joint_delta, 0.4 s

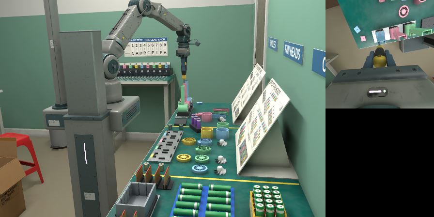R joints 24 41 -9 76 6 64 65, 590 -297 1053, 0 -1 -100, -99 14 0, 31. Torso joints 583. Base. Camera -1285 -548 1285, 95 20 -24, 20 -98 -4

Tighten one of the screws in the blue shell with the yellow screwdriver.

R520491534489475515360469 B500500500
